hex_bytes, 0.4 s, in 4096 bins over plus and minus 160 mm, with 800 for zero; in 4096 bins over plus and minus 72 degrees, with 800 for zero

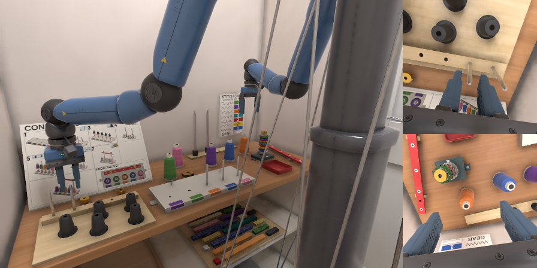R 252 167 1126, 0 100 0, -85 0 -52, 94. L -400 314 593, 0 100 0, -85 0 -53, 28. Base. Camera 424, 0 25 97, 100 0 0

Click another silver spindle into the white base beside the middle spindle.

80080080080080080000080380096A800800800B47800800800
